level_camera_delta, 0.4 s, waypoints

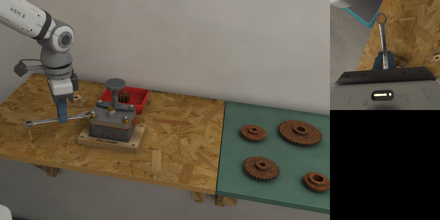R -236 584 876, 0 100 0, -38 0 92, 13. Camera 685, 3 53 85, 100 -6 0

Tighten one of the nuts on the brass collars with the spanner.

R508499506500501500487
